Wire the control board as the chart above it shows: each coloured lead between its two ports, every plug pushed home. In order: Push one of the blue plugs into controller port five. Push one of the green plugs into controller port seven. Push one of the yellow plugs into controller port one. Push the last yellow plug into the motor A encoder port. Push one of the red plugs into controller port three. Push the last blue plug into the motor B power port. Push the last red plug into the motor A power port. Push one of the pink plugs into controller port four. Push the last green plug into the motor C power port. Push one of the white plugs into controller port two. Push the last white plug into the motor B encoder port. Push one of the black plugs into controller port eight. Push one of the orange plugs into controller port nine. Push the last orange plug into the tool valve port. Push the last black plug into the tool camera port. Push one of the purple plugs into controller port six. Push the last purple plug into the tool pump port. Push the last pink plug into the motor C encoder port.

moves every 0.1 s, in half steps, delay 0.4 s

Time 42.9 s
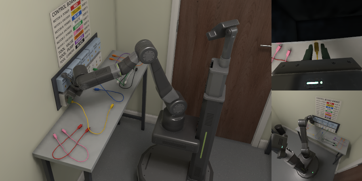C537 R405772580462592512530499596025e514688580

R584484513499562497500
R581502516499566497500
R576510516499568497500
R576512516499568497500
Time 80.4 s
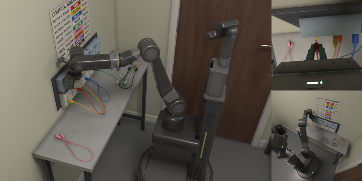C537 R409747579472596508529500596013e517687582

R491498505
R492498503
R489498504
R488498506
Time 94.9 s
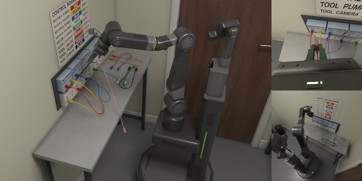C537 R438713591441581506510501599013e564676594

R489616561500514496500
R481620553498512490500
R474620545497510488500
R465610537498508490500
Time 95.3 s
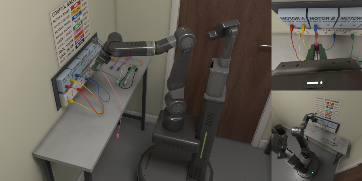C537 R439734606443581512521500598013e564676594

R456592528
R453562520
R457536515
R474514508
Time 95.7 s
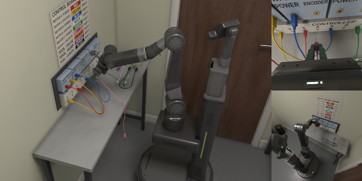C537 R433763618450586515529500596013e545677594

hold
hold
hold
hold
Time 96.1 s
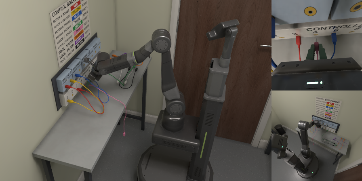C537 R424773622451586515530500596013e533680594

hold
hold
hold
R501500498
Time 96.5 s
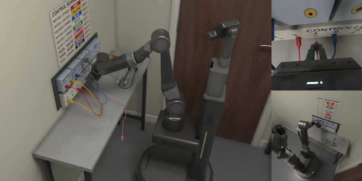C537 R424772622451586515530500596013e533680594

hold
hold
R502498501
hold
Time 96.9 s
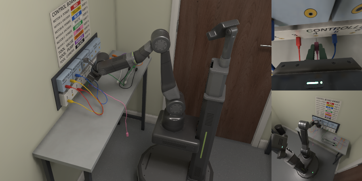C537 R424772621451586515530500596013e533680594

hold
hold
hold
hold
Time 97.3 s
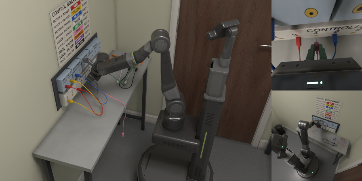C537 R424773621451586515530500596013e533680594

hold
hold
hold
hold
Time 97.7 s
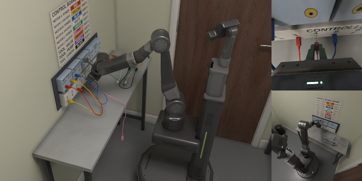C537 R424773621451586515530500596013e533680594

hold
hold
hold
hold
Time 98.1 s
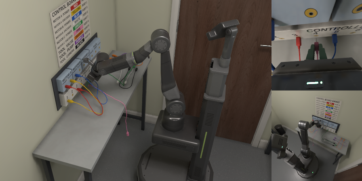C537 R424773621451586515530500596013e533680594

hold
hold
hold
R499498502
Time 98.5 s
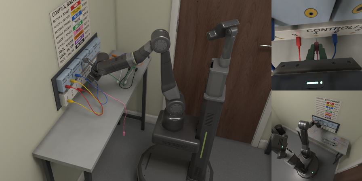C537 R424773621451586515530500596013e533680594

R496498503
R492498503
R491498505
R491500505
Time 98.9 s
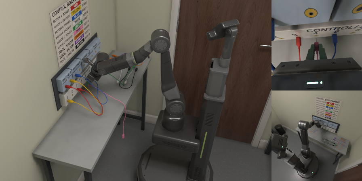C537 R424772621451586515530500596013e533680594

R492498503
R492498503
R489498504500502500500
R489498504
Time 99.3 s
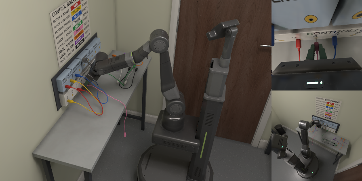C537 R422773622451586515529500596013e531681595

R489498504500500500500
R487498505
R484498506
hold
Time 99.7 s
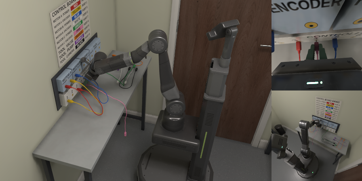C537 R420772623452586515530500595013e529681595

R497498501
R500498500
hold
hold
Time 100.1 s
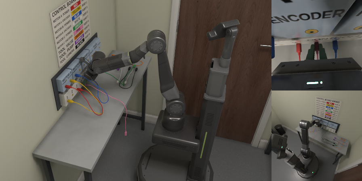C537 R419772623452587515530500595013e527682595

hold
hold
R500498500
hold
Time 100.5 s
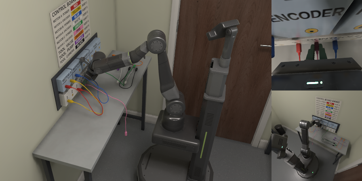C537 R419772623452586515530500595013e528682595

R500498500502500501514
R500498500502500501512
hold
hold
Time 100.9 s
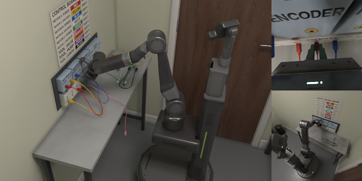C537 R419772623452586515530500595013e528682595

R507484499
R518454495
R528420491
R539394488
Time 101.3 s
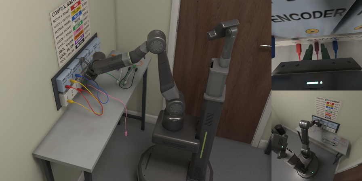C537 R418772623451586516530500595025e528682595

R550388497498504499500
R563402521497516496500
R572436549497530492500
R578484579496544489500
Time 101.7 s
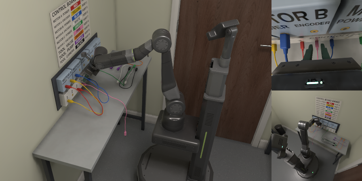C537 R424757621451586516530500595025e538679594

R579518599494552490500
R580534607492554489500
R580538607492556489500
R580540607494556490500
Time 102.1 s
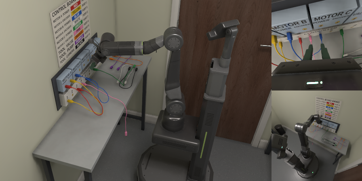C537 R439743631459588523549500587025e550677595

R578540606493556492500
R578540606490556493500
R577542607490554493500
R578542606489554495500
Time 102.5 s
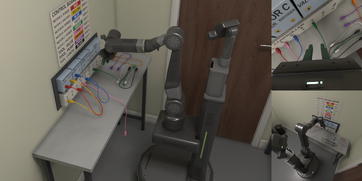C537 R456751654476592530579501561025e550677597

R578542606488556497500
R578542606490556498500
R578544606490554498500
R577546603489552499500
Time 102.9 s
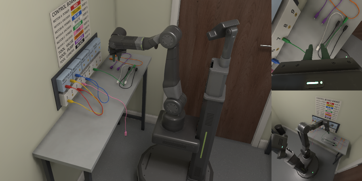C537 R472759677492595529597501525025e545678603

R570554595491548500500
R557566580493540501500
R542570557495526502500
R523564531497512501500
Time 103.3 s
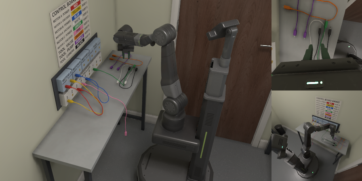C537 R488768699503598521599500485025e538681616

R510546511
R501522503
hold
hold
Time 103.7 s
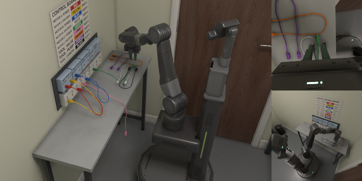C537 R498783712506599515594500465025e533686629

hold
hold
hold
R502498496
hold
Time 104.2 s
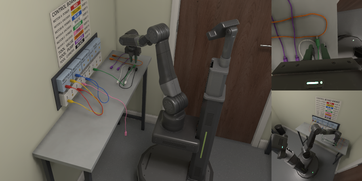C537 R498786713506599516594500465025e532687630

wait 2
R504522500506498512500
R508544502508494521500
R507546503505496518500
R503538504503498508500
R499524502
hold
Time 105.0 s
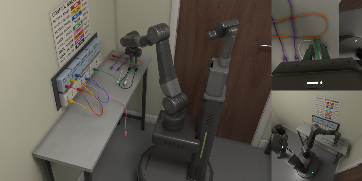C537 R498791713498598518594508467025e534686630

hold
hold
hold
hold
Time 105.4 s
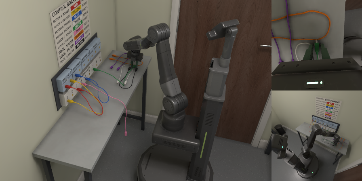C537 R498796714494598519594512468025e533687632

hold
R501498498499500502475
hold
hold
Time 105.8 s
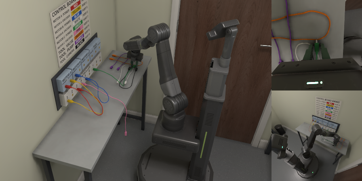C537 R498796714494598519594512468025e533687632

hold
hold
hold
hold
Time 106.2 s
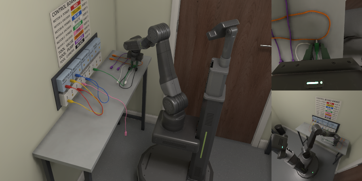C537 R499796714494598519594512468015e534687633

hold
R504466491
R501434485501496498500
R483420479501474494500
R465428477499452488500
R449440476500440487500
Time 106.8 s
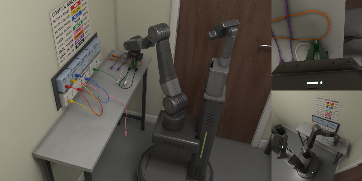C537 R499794714494598519594512468013e535687631

R444452473503434488500
R440466463511432492500
R437478450514432498500
R432488437516434503500
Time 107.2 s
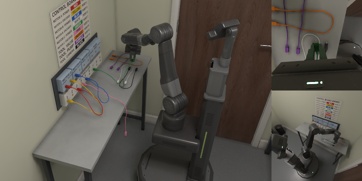C537 R492778709495598517600505498013e536684625

R431492425516434508500
R438488407513436510500
R447480388507442508500
R456474377502448505500
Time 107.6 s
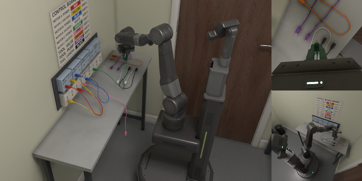C537 R480773701490597522591500542013e536683619

R460470375499456502500
R459464381498462499500
R455456390495468496500
R457428409494478495500
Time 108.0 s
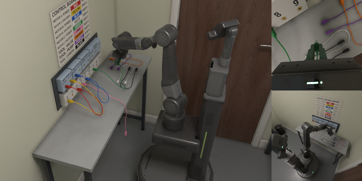C537 R467770680474594522563499578013e541679608

R462400427494488493500
R466386437494492493500
R462390440495492491500
R446422437494492488500
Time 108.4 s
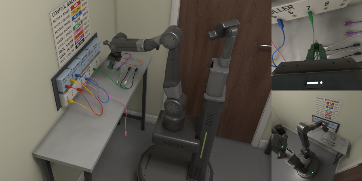C537 R456759653471595513538499592013e549677599

R428464437493494486500
R422518459495496487500
R427556485497498492500
R438556506
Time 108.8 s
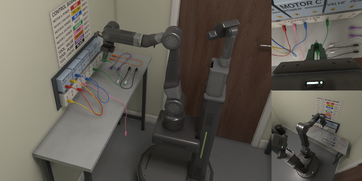C537 R447737639477597508532500595013e545677598

R453536511
R476514509
hold
hold
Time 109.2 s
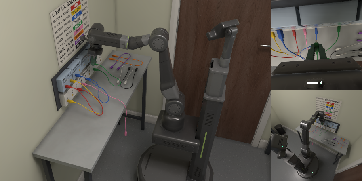C537 R431745634484599505530500596013e528682600

hold
hold
hold
R502498501
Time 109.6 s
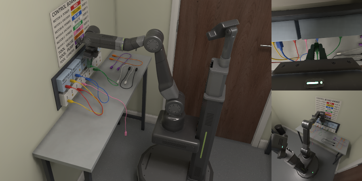C537 R428747635483598505530500596013e525683600

hold
hold
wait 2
R502498501501500503500
R498496504501500507500
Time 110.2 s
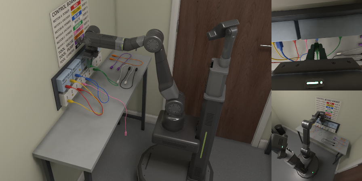C537 R428747636483598505530500595013e525683600

R496496505503500508500
R494498504
R493498501
R492498503
R492498503
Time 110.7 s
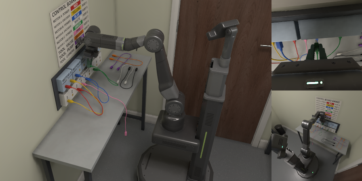C537 R427747636480598506530500595013e526683600

R492500503
R492498503
R491498505499500502500
R489498504
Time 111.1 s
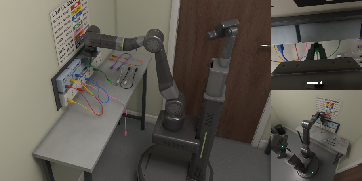C537 R425747637479598507530500595013e524683601

R487498505
R489498504
R499498502
R504498500
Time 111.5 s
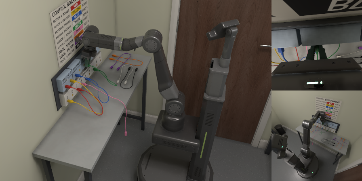C537 R424747637480598506529500596013e522684601

hold
hold
R504496500500500500514
R504496500500500500512
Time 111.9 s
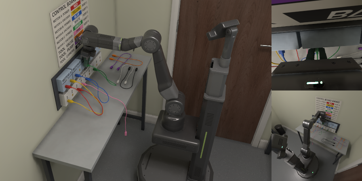C537 R423747637479598506529500596013e522684601

hold
hold
hold
hold
R504490500
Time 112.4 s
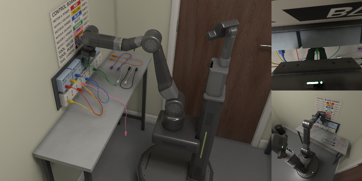C537 R423747637479598506529500596021e522684601

R512460497
R529444505501490503500
R558456523502466510500
R580482542502448514500
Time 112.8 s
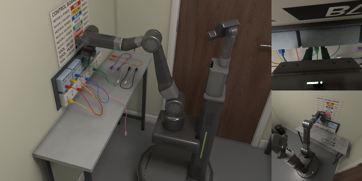C537 R424746638479598506529500596025e522684601

R586510552500440518500
R583534555500436518500
R582542556499436517500
R582544556496436518500
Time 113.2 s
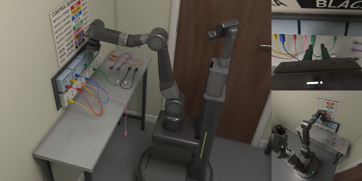C537 R435738642472596502508500600025e535680601

R583546555492436516500
R583546555491436514500
R580546556491434514500
R580548556488434512500
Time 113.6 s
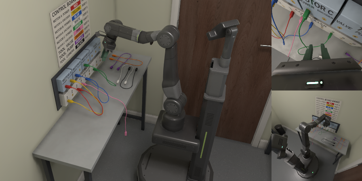C537 R452746655462591483461500592025e544678604

R581550554486434511500
R579558548485436508500
R574572535486438507500
R559584517487448505500
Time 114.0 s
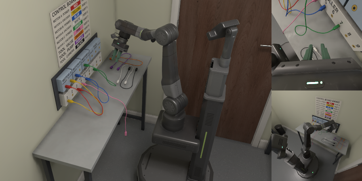C537 R468755665465586462426500567025e542680612

R529590485493470501500
R505584462
R496564461
R499542475
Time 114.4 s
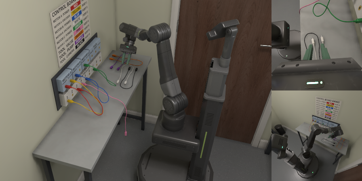C537 R485772675485577438403499523025e532689635

R499520488
hold
R501498498
R501498498500498500500
